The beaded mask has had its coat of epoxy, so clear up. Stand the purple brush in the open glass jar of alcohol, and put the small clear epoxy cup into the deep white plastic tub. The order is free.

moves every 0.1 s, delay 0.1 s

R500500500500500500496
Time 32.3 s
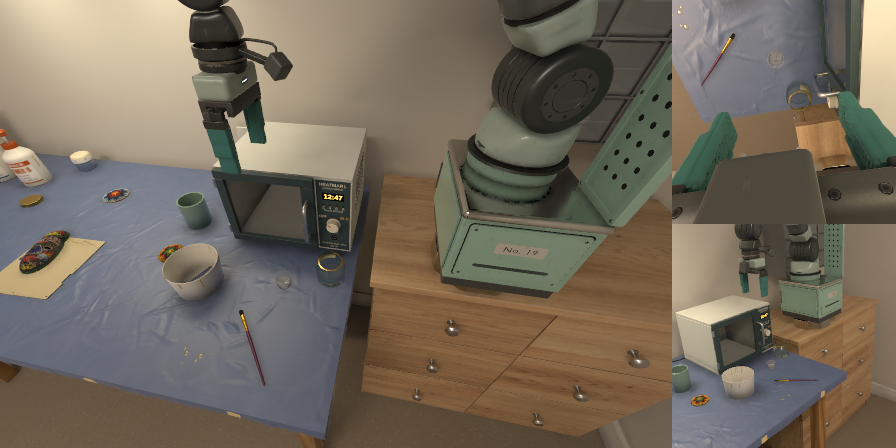C542 R459564356500600500517500598094e528462365

R501507499
R503519498500500500489
R506532497
R507541496500500500493
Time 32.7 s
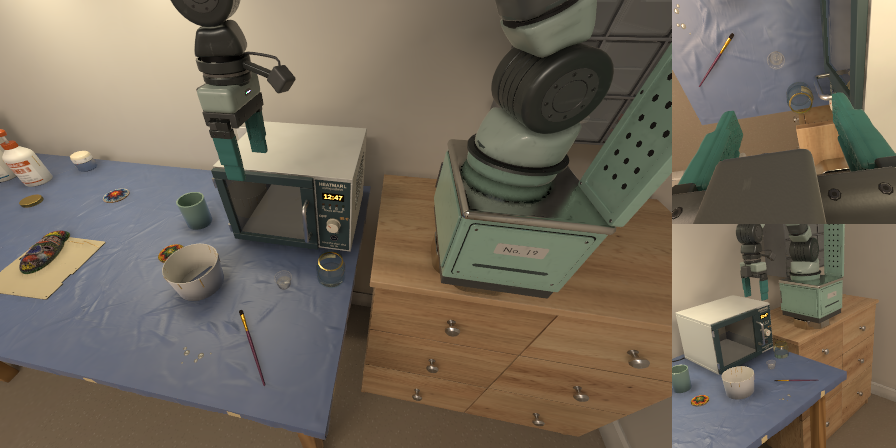C542 R460569356500600500517500598083e527463364

R508546496
R509549495500500500493
R509549495
R508548495500500500493
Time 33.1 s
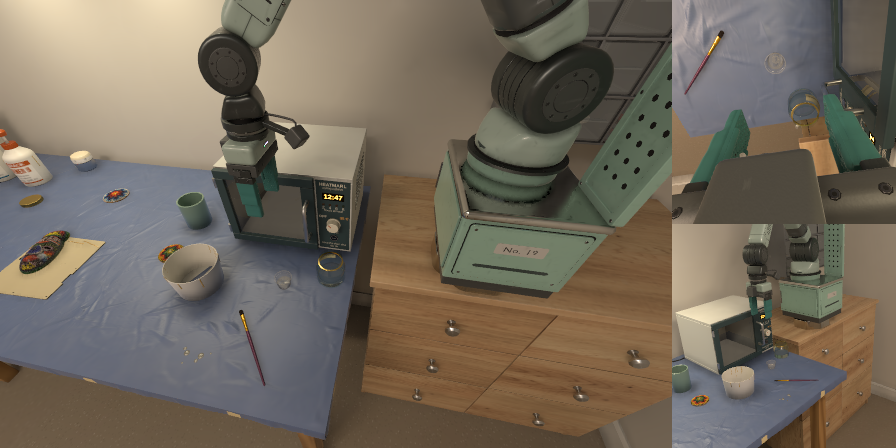C542 R464589354500600500517500598069e519469362

R508547495
R509548495500500500495
R508547495
R508544495
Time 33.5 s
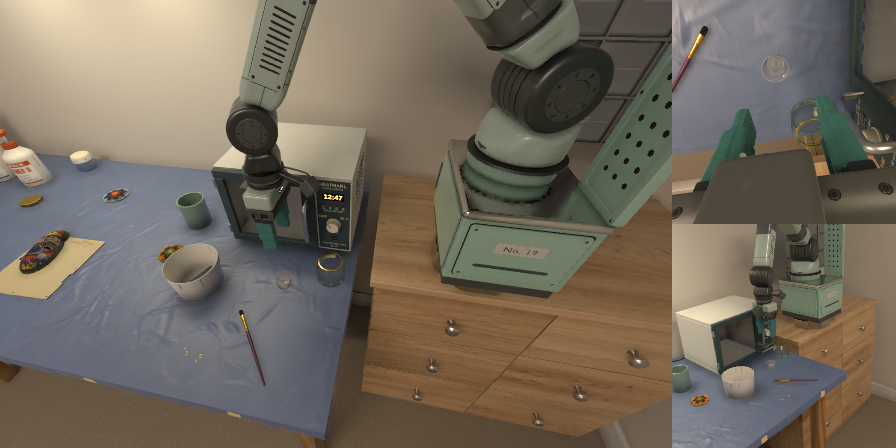C542 R467609352500600500517500598057e509479360

R507536496
R505527497
R502515499
R501506500
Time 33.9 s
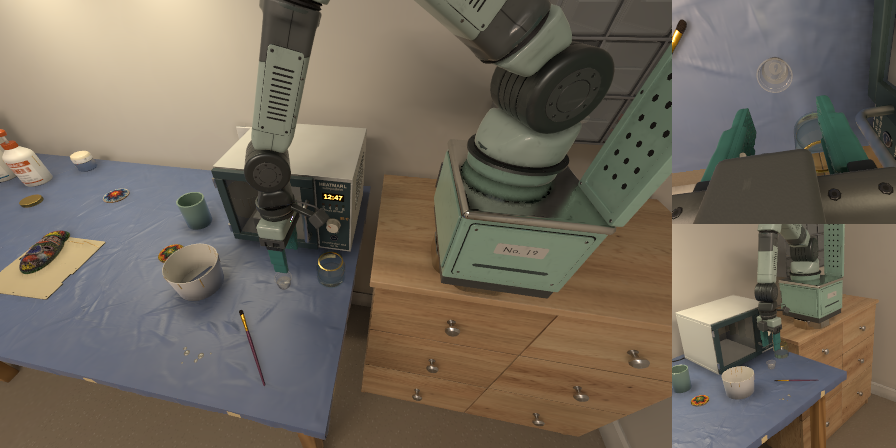C542 R470623350500600500518500598057e502489357

hold
hold
R499501499500500500497
R495511499
R491522498
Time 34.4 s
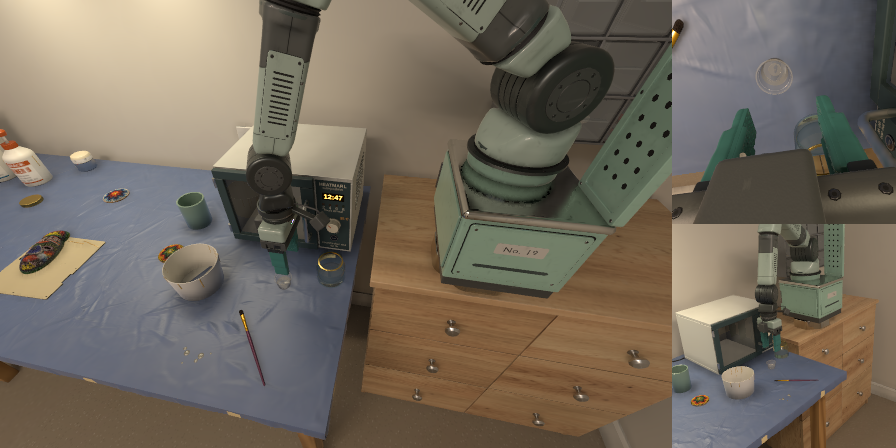C542 R469625350500600500518500598057e500492356

R490529498
R491531498500500500497
R495527499
R498519500500500501497
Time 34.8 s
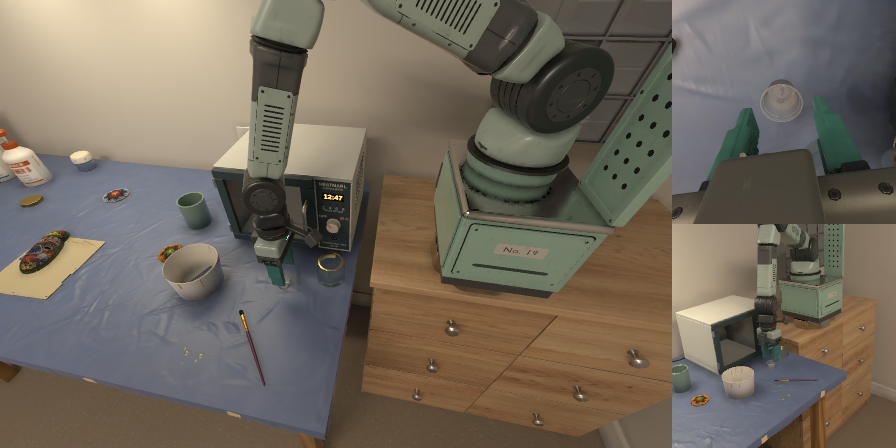C542 R466635350501600500518500598051e495501355

R500510500
R500503500
hold
R500500500500500500497
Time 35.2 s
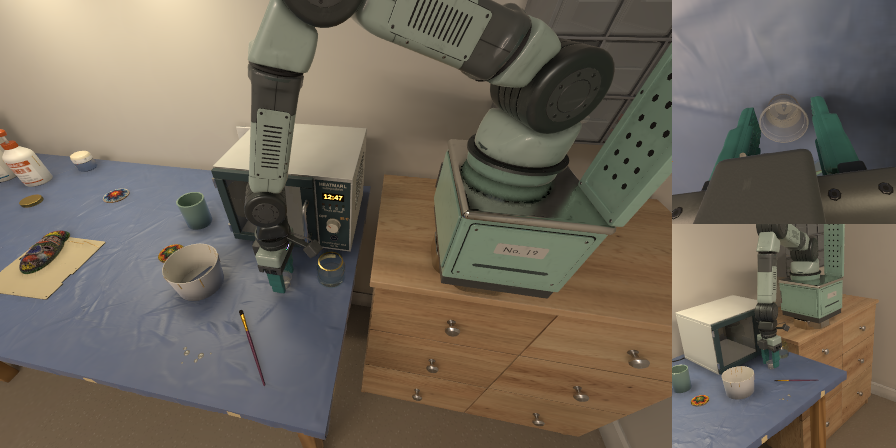C542 R466641350500600500518500598048e493505355

R500500500500500500496
hold
R500500500500500500497
hold
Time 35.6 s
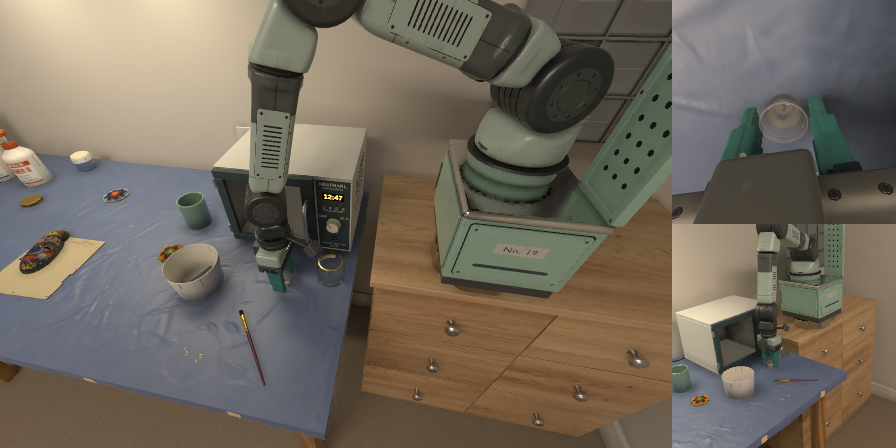C542 R466641350500600500518500598044e493505355

R500500500500500500497
hold
R500500500500500500497
hold
hold
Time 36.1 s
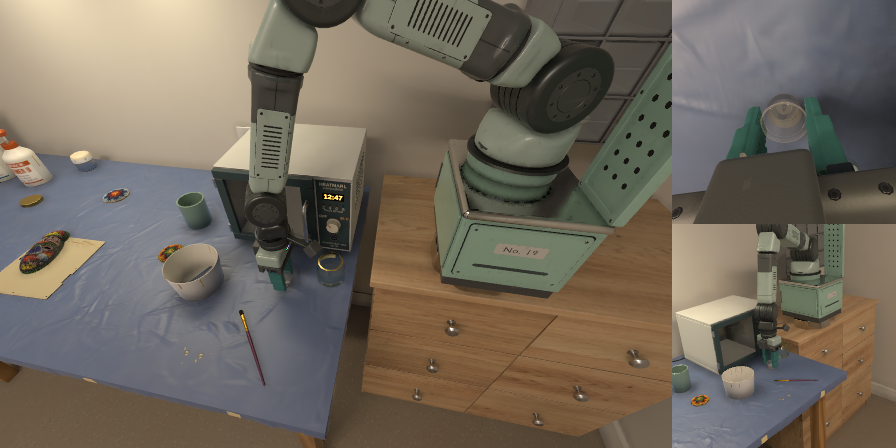C542 R466641350500600500518500598037e493505355

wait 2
R500487500500501500500
R499473500500503500500
R496461500500505500500
R491456500500506500500
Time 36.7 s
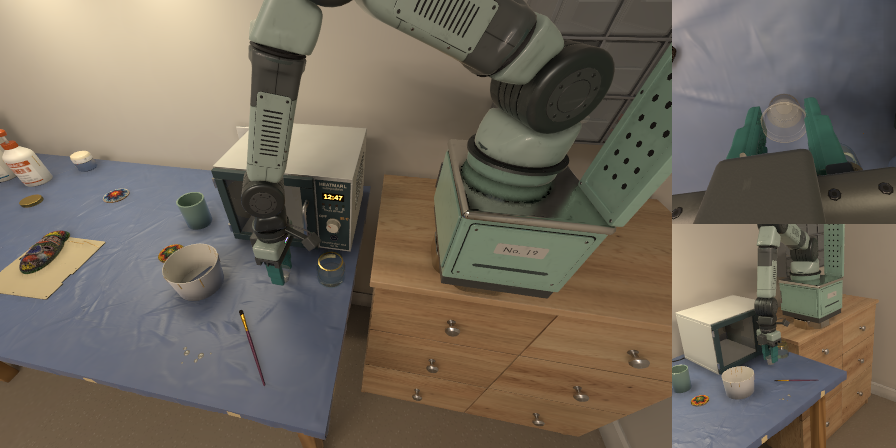C542 R465631350500600500521500598037e497497355

R479458500500506500500
R467466500500506499500
R456479500500506499500
R451491501500506500500
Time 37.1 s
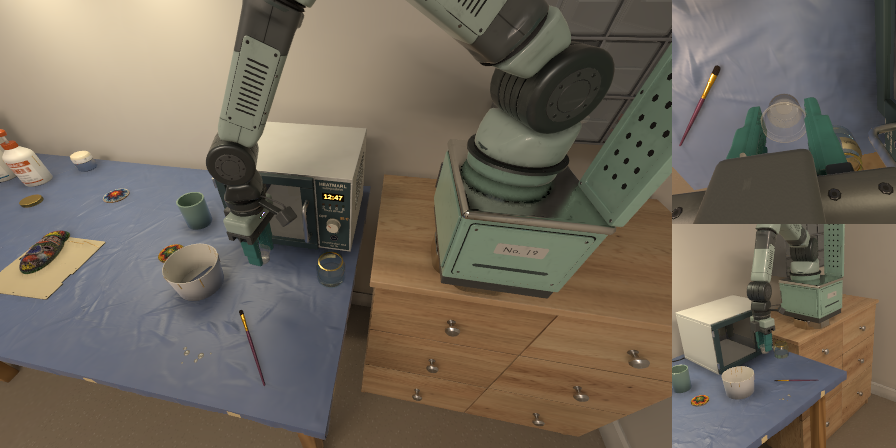C542 R452617349500600500530500595037e500492356

R448498501500506500500
R450500500500505500500
R452501500500504501500
R455501500500504501500
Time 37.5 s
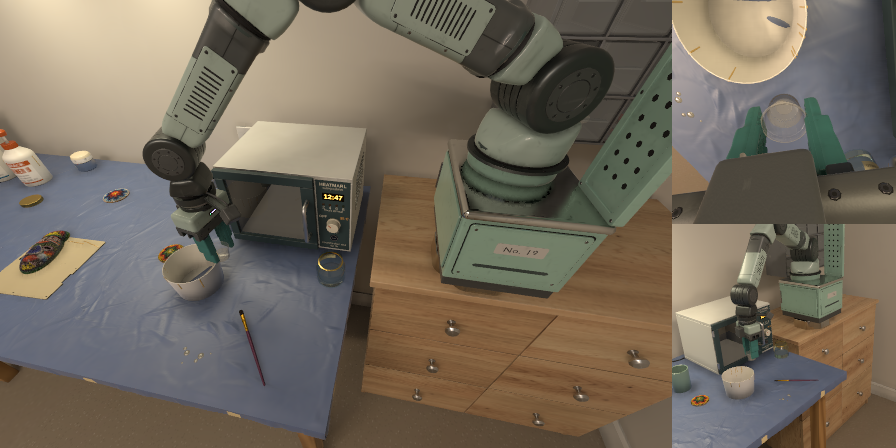C542 R433616349501600500537500593037e495502356

R463500500500504501500
R475500500
R487500500
R495500500
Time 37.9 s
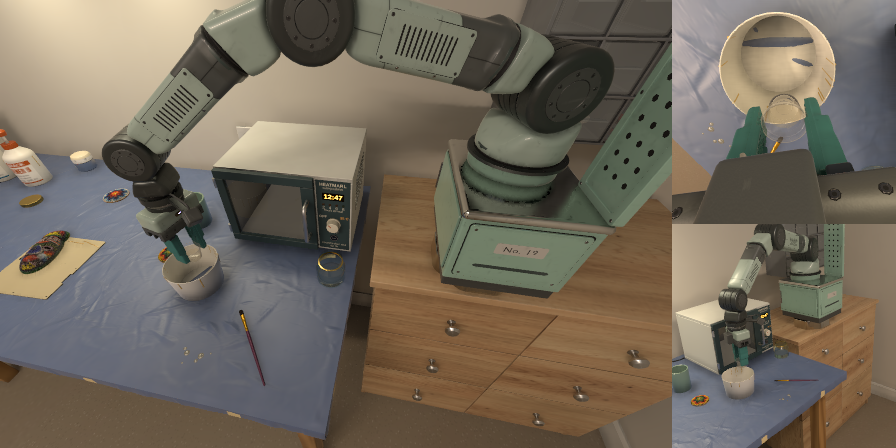C542 R420616349500600500541500591037e490515356

hold
hold
R497510501
R493521503
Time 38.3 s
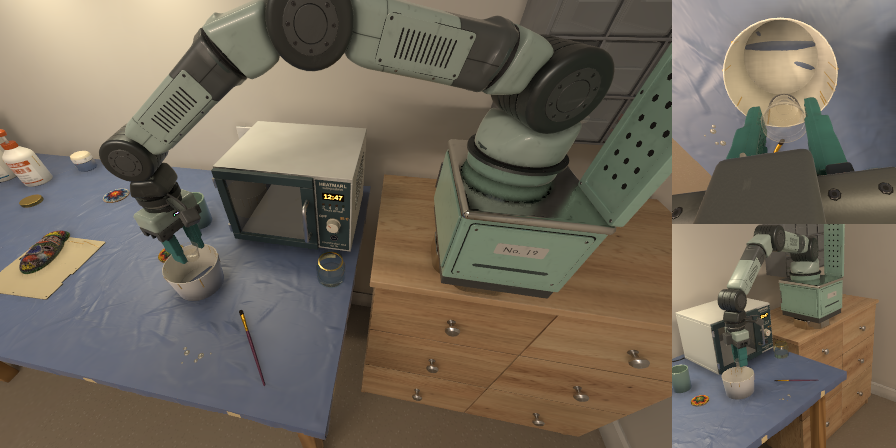C542 R419616349500600500540500591037e489516356

R493531504
R494534503
R496536502
R498533501
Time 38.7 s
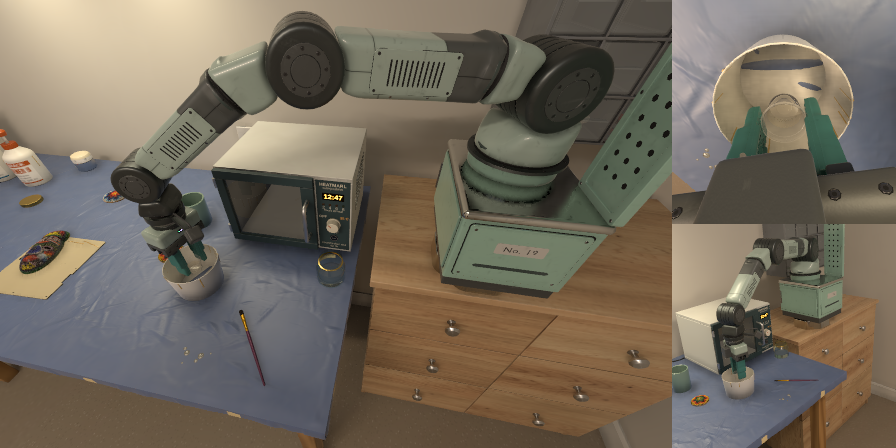C542 R416629350500600500540500591037e487528357

R500525500
R500518500
R499509500
hold
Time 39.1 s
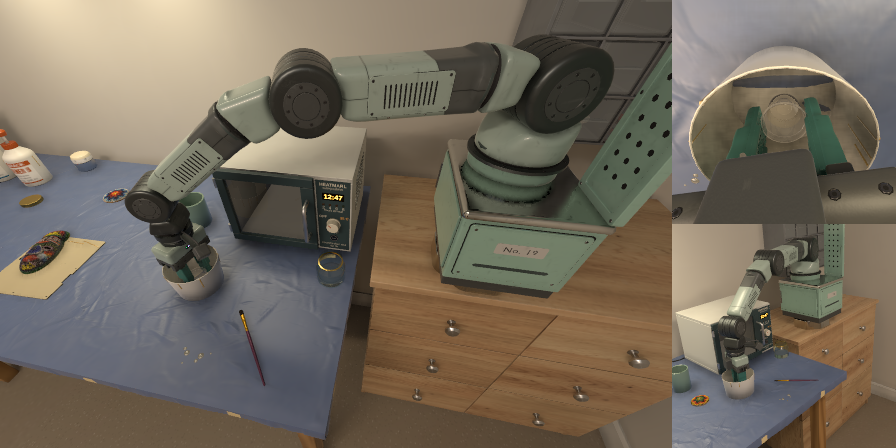C542 R416639350500600500540500591037e486539357

hold
hold
R500500500500500500507
hold
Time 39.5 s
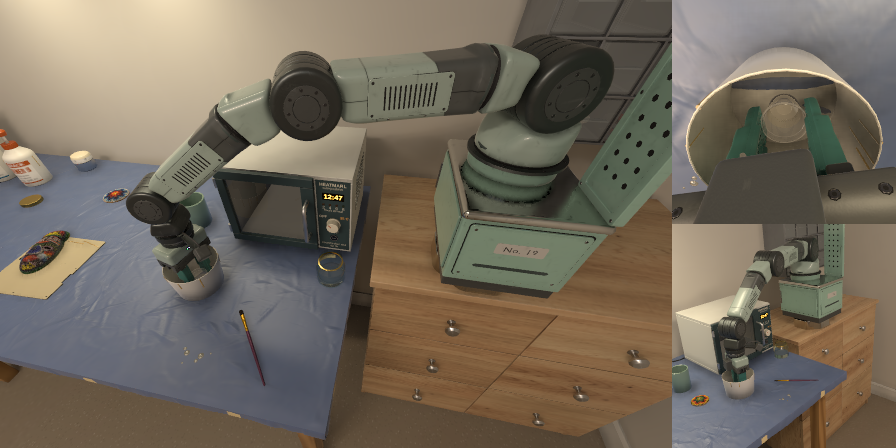C542 R416640350500600500540500591037e486540357

hold
hold
R500492500
R500479500
R500465500500500500503
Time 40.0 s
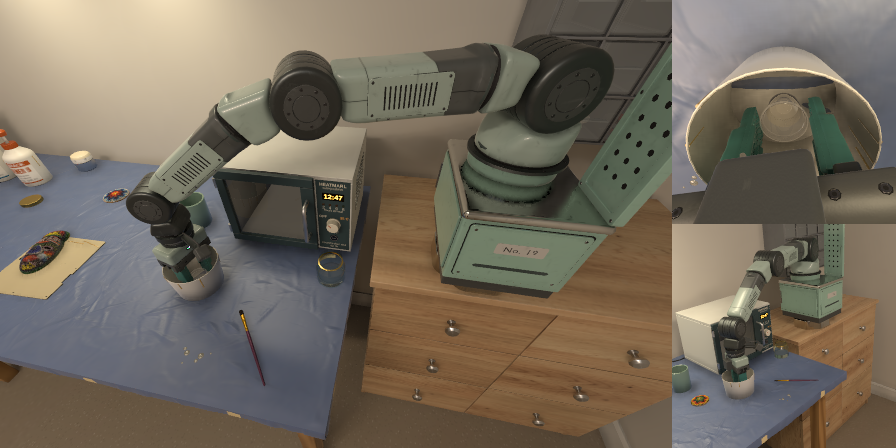C542 R416639350500600500540500591044e486539357

R502456499
R503457499
R502466499
R502479499
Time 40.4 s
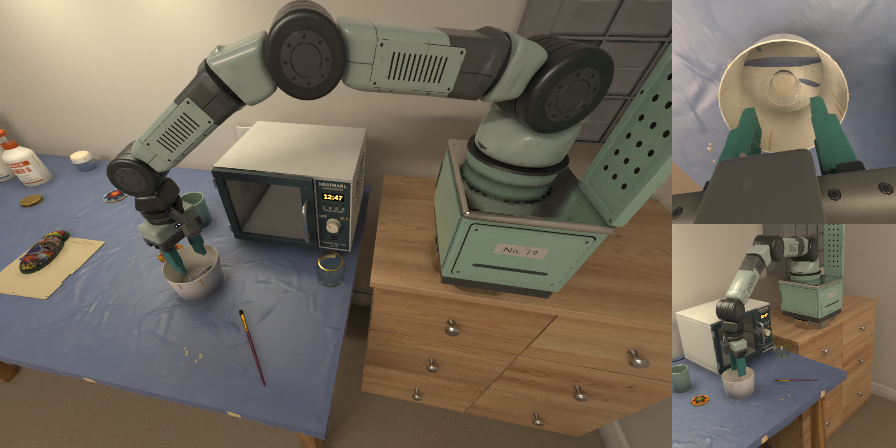C542 R417622350499600500540500591047e488523357

R501492499
R500498500
hold
hold
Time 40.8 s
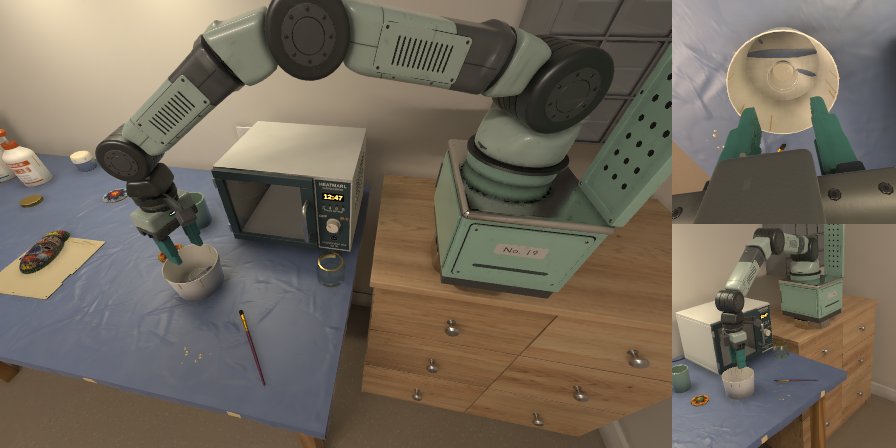C542 R417617350500600500540500591047e489519356

R508502490500504500500
R518505479500509500503
R527507469500513500500
R532508464500515500500
R535509461500515500500
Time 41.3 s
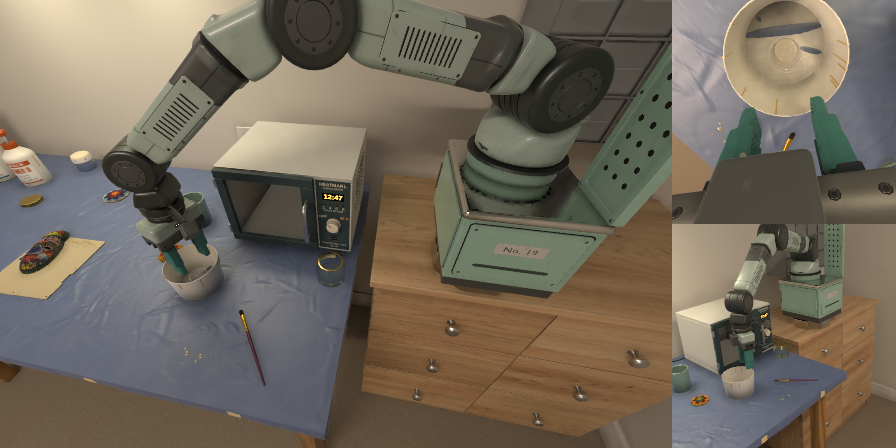C542 R424618342500600500550500586049e491514351

R534509462500515500500
R535510460500516500500
R535509460500516500500
R535510461500516499500
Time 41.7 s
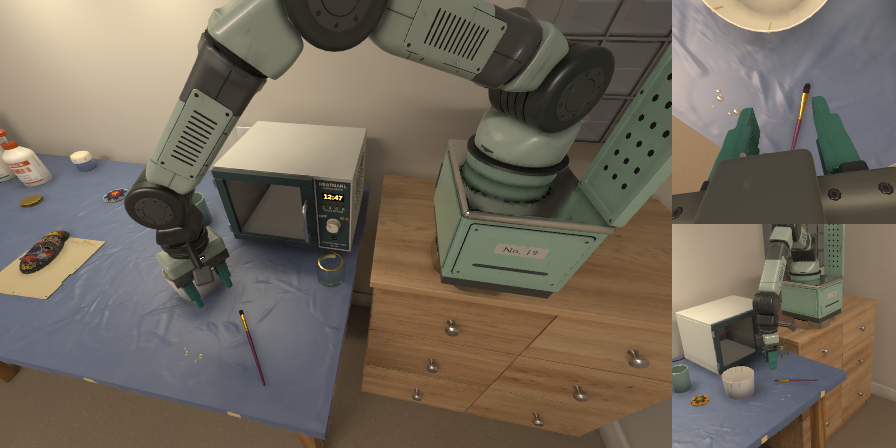C542 R439622326499600500569500572050e497507338

R535510460500515500500
R532511464500513500500
R531512465500511500500
R523511475500508500500
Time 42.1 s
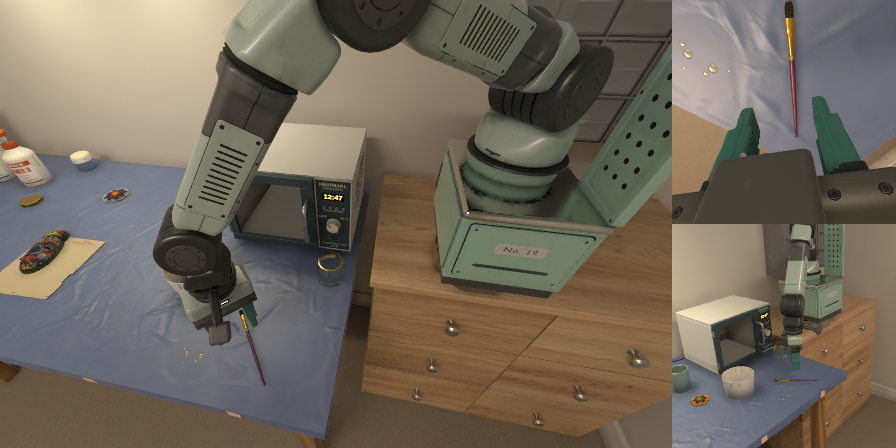C542 R454627309500600500583500556050e504505325

R516509481500505500500
R508505491
hold
R500500500
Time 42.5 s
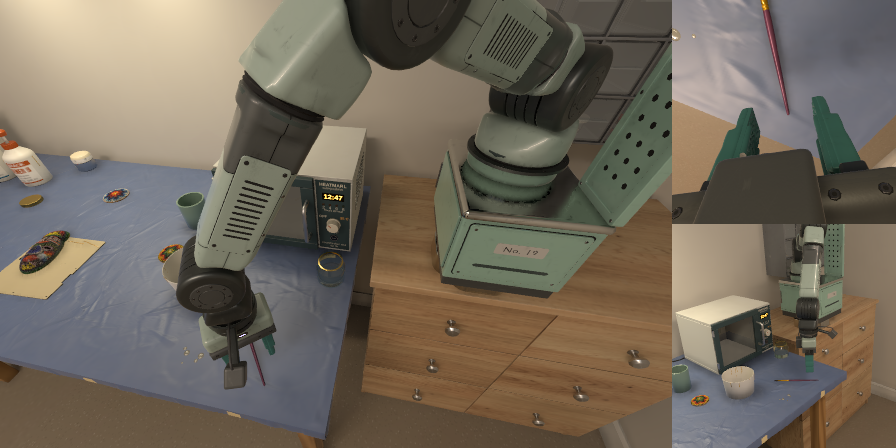C542 R461631302500600501588500548050e508507318

hold
R499502501500500500490
R496510506
R493520512500500500478
R492526514
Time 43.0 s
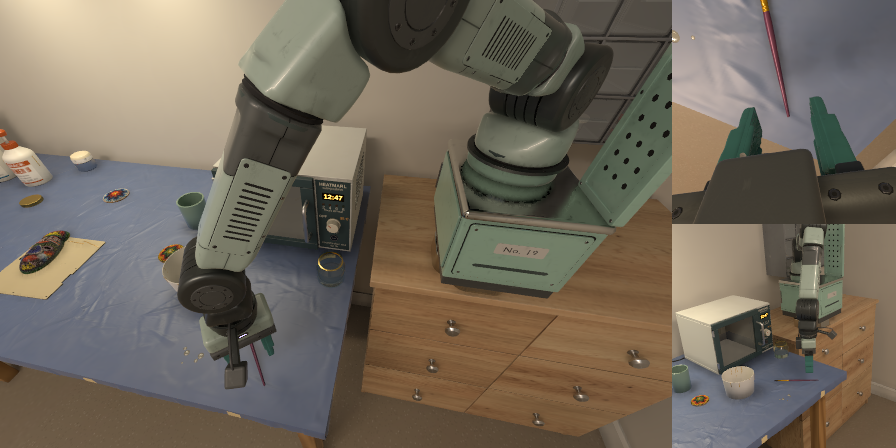C542 R461632303499600500587500548040e507508318

R492527514
R495521508
R498514504
R500506499
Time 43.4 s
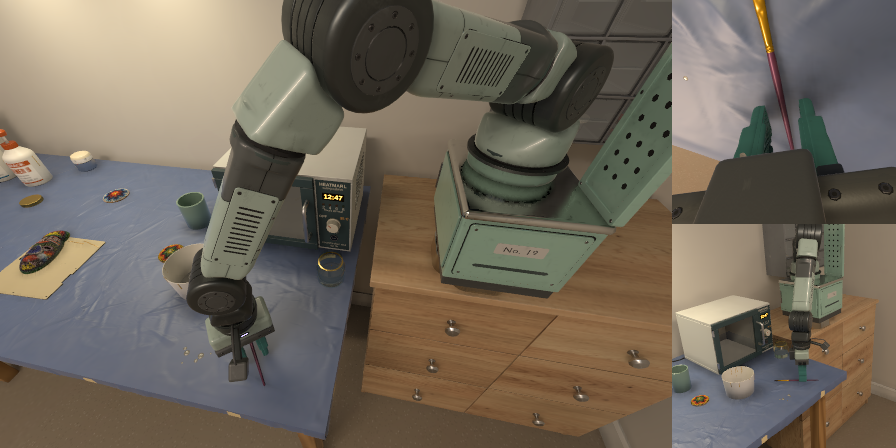C542 R458643308500600501587500548028e502517321

hold
hold
R500500500500500500472
hold
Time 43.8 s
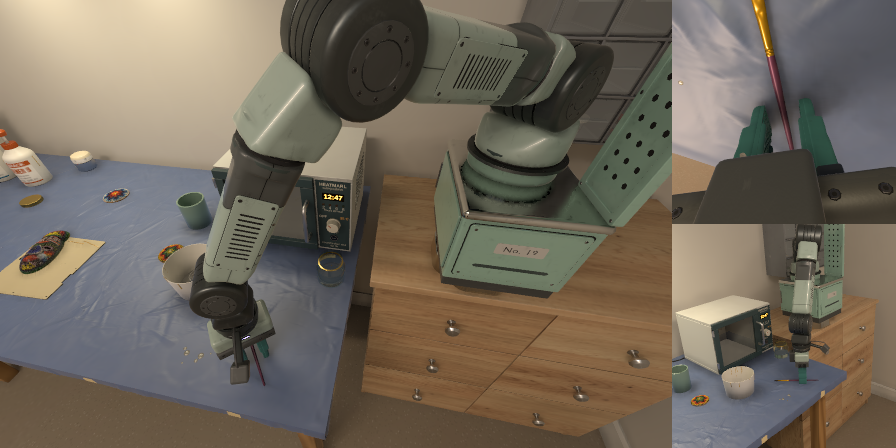C542 R458644308500600500587500549028e502518321

hold
hold
hold
hold
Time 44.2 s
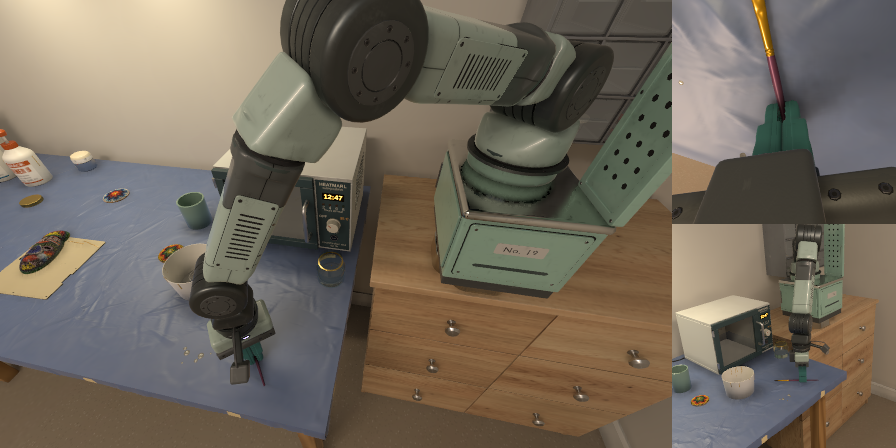C542 R458644308500600500587500549005e502518321

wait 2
R503487502498497496500
R507473505497494493500
R515463511496492490500
R524461518496491488500
R530463524496491488500
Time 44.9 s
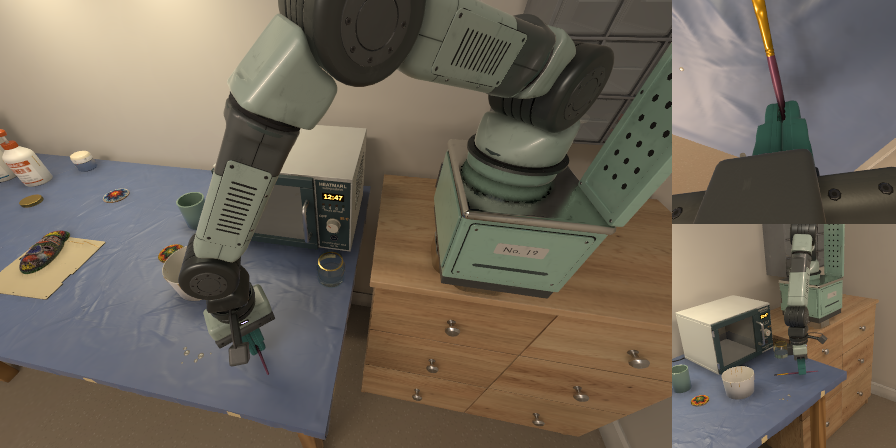C542 R461635310508600497583495555005e501510327

R533466527496491488500
R534469528496491489500
R531473526497492490500
R525479520498494491500
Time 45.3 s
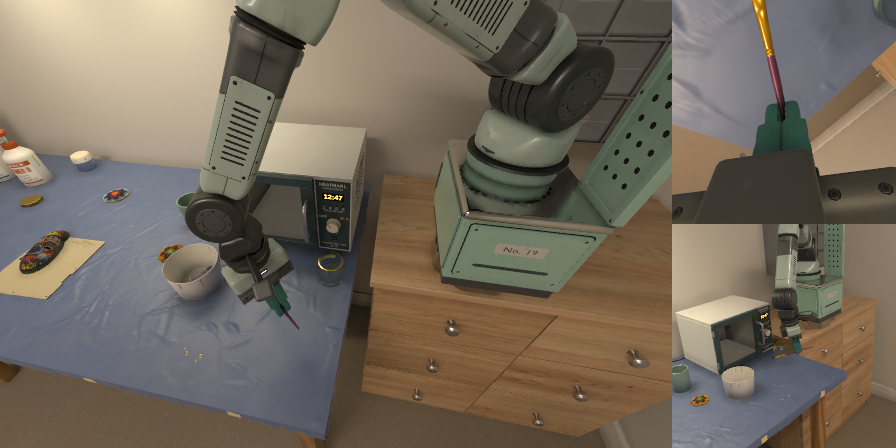C542 R474620321525597494574485566005e502495339

R518485515498496493500
R509492508
R503497503500499499500
hold
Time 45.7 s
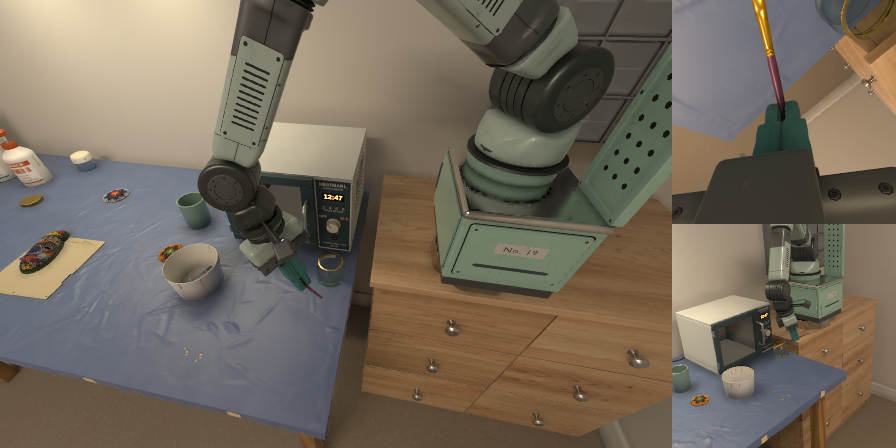C542 R482613328534594493568481571005e504490345

hold
R504497503499497497500
R508494506497494493500
R512492509496492489500
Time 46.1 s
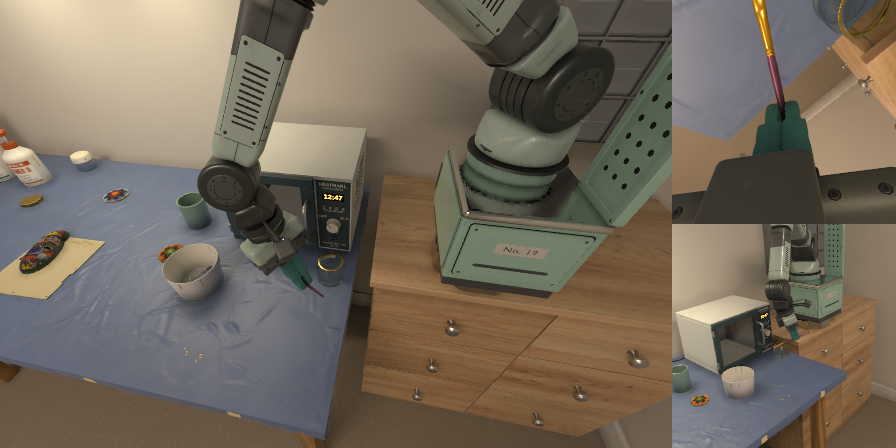C542 R483613328536593494566479572005e504490345

R515491511496490487500
R516489512495489486500
R516488513495489486500
R517489514495489485500
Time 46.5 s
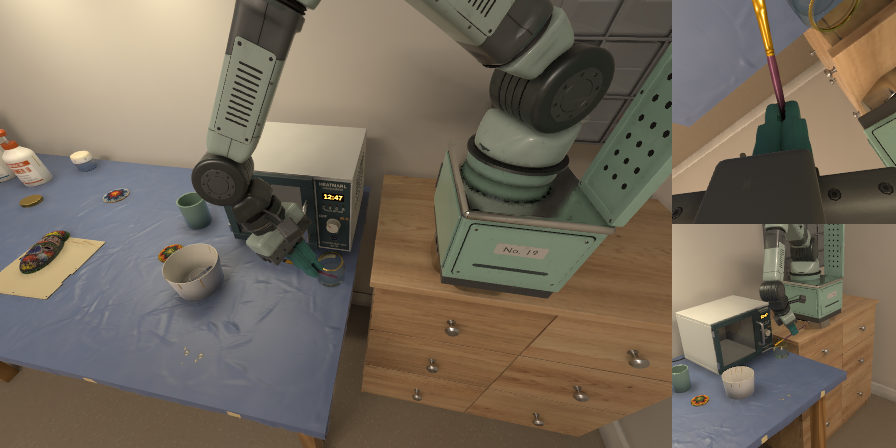C542 R488609333552585495551474582005e501492350

R517489513495489485500
R516488513495489486500
R516488513495489486500
R515489513495489486500
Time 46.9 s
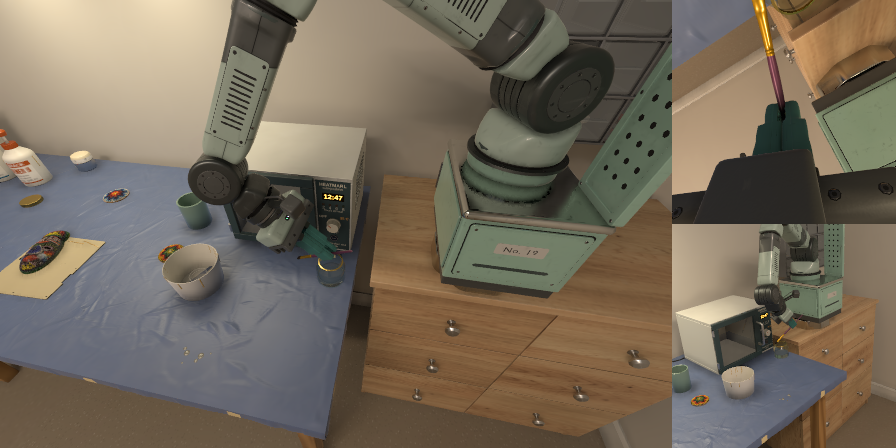C542 R495604339570572499531471591005e498495354

R515488514495489486500
R515488514495488486500
R515489514495488486500
R513491513496490487500
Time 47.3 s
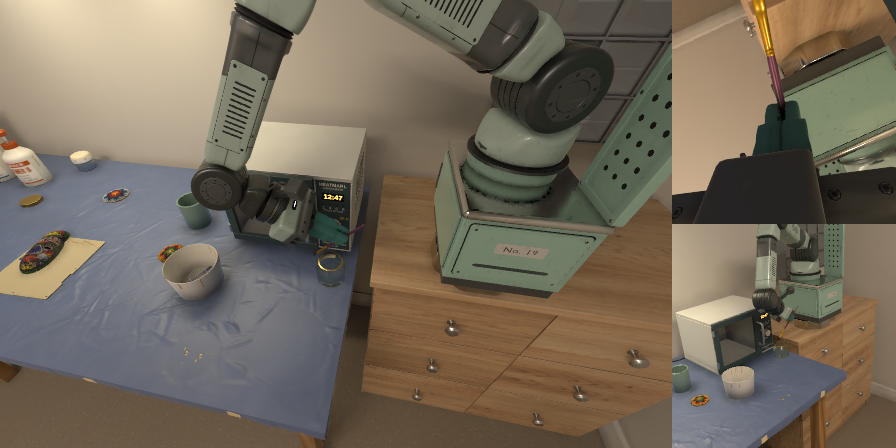C542 R502599345582556507509474596005e496498356

R512496512496491488500e493513505
R508509508497494492500
R503522504499497496500
R496529503
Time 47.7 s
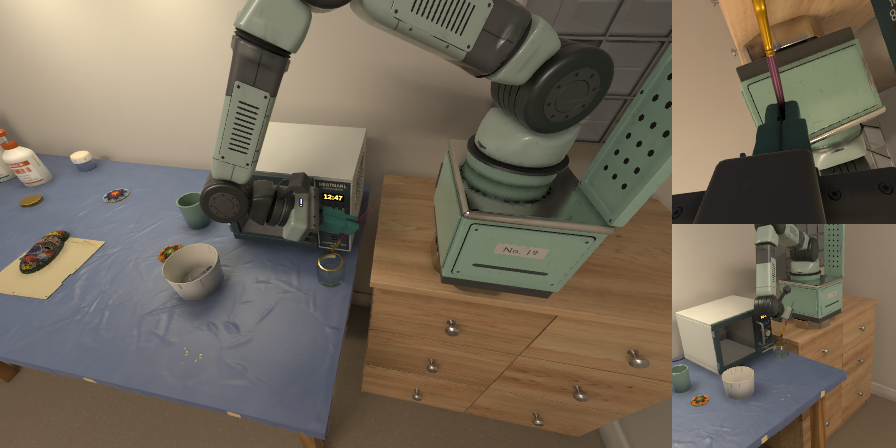C542 R506598349589543515493479598005e494504357

R491531503500499500500
R487532503
R486530503
R488525503
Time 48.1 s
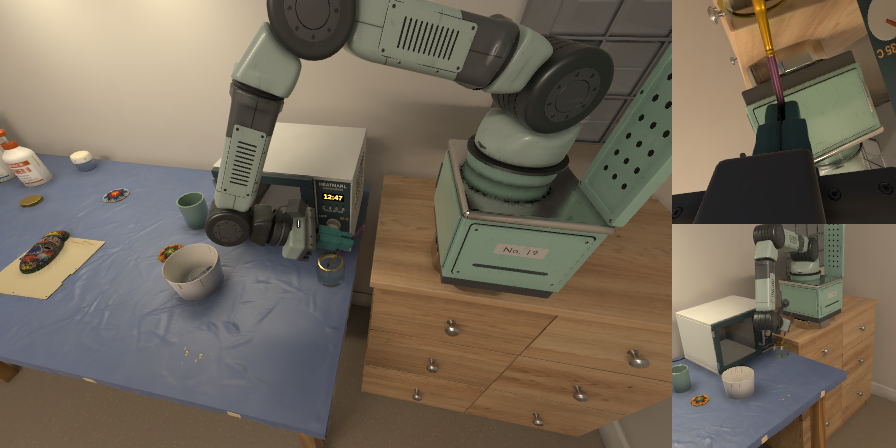C542 R503611351590541517491479597005e489517356

R491518502
R495510501
R499503500
hold
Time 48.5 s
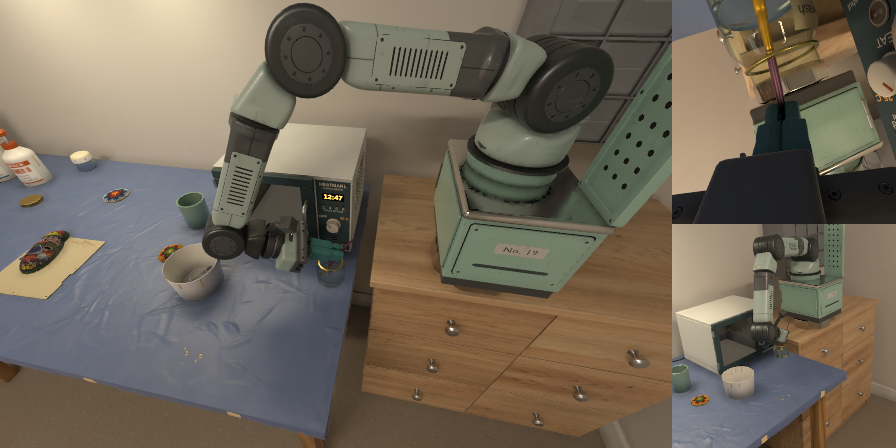C542 R499619351589541517491479597005e487526356

hold
R500500500500500500514
hold
hold
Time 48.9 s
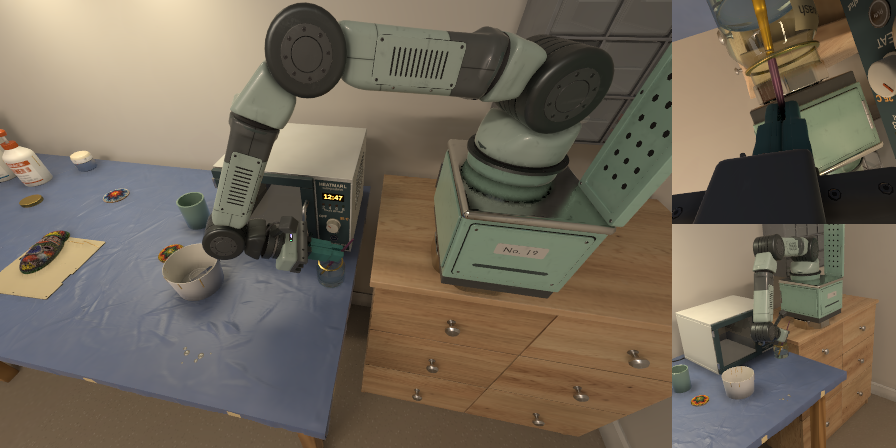C542 R499619351589542517491479597009e488526356

hold
R493497499500500500504
R481491497
R471483495500500500540
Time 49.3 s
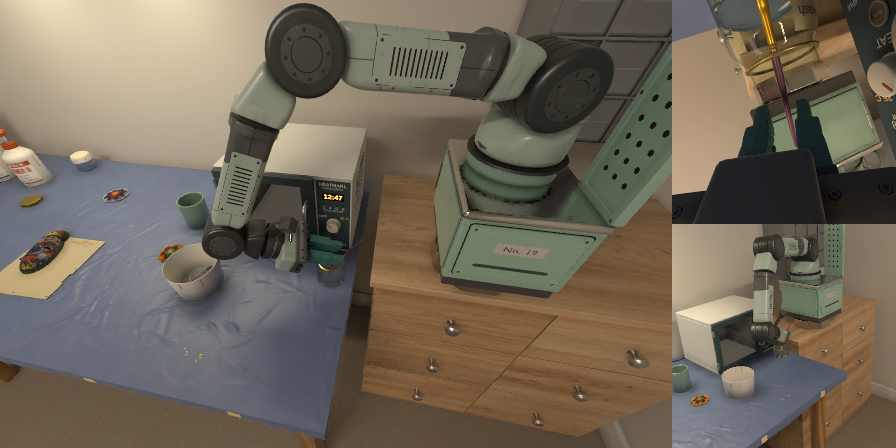C542 R498619351589542517491479597023e487526356

R465475494500500500540
R468473494500500500540
R475477496500500500540
R486487498500500499530
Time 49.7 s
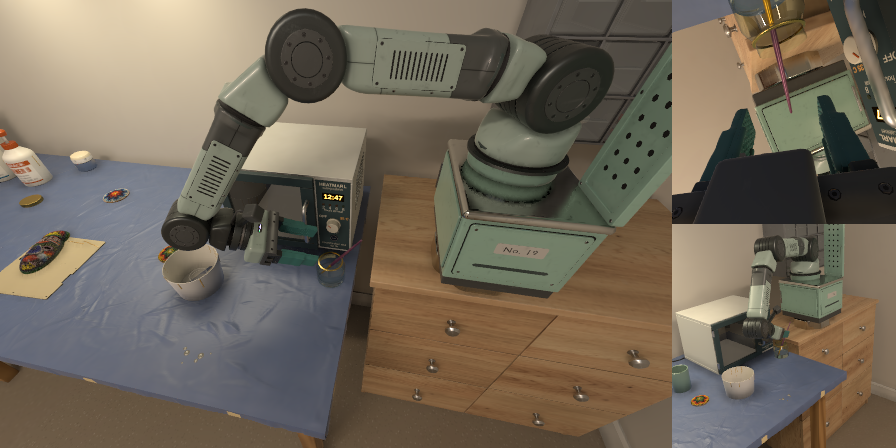C542 R485609349589542517492479597064e487527355

R494495499
hold
hold
hold
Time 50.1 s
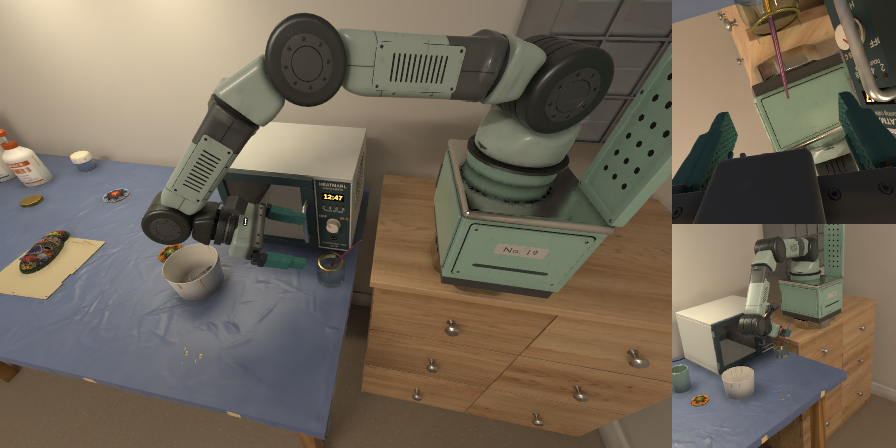C542 R481606348590541517491479597094e487528355

hold
hold
hold
hold
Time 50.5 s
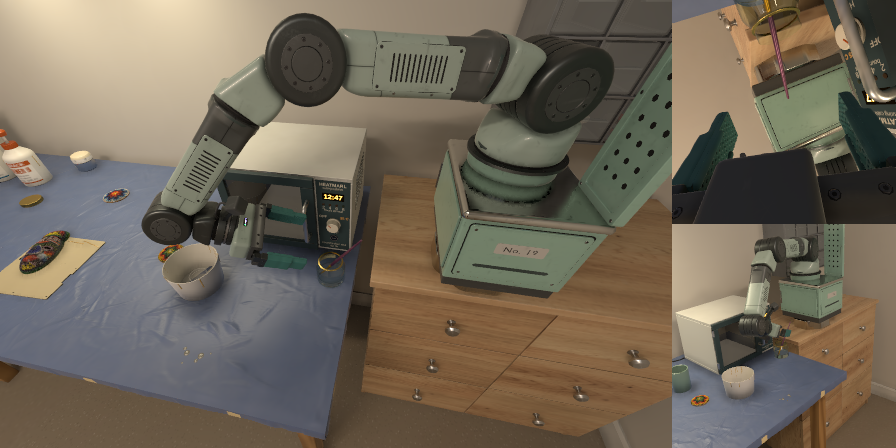C542 R481606348590541517491479597094e487528355

hold
hold
hold
hold
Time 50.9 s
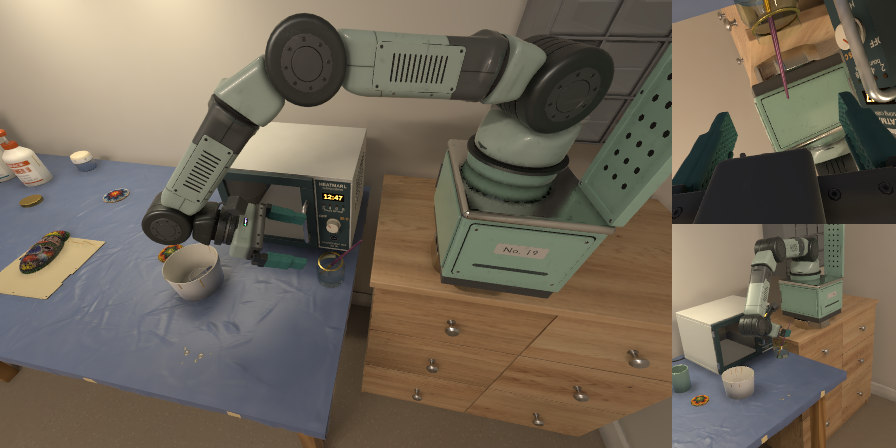C542 R481606348590541517491479597094e487528355

done
